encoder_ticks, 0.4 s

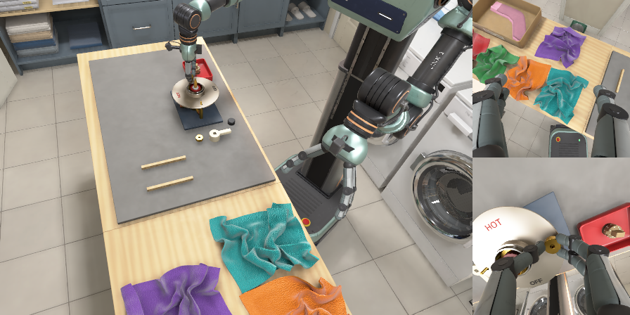R joints -8 46 98 45 -88 141, 386 -458 115, 0 0 -100, -70 -71 0, 14, tips 0 -16 145, 12 15 146, -12 15 146. L joints 24 0 113 0 -102 90, 604 238 349, 58 0 -82, 0 -100 0, 126, tips 0 75 145, 12 -74 147, -12 -74 147. Torso joints 861. Base. Camera 1025 380 933, -47 -41 -78, -72 69 7
1955,2568,3167,2560,1051,3650,14,0,-16,145,12,15,146,-12,15,146,2323,2053,3334,2052,892,3074,126,0,75,145,12,-74,147,-12,-74,147,861,0,0,2048

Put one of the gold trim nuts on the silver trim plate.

1955,2574,3174,2562,1048,3973,1,0,4,135,12,-1,139,-12,-1,139,2321,2055,3336,2055,891,3075,126,0,75,145,12,-74,147,-12,-74,147,861,0,0,2048
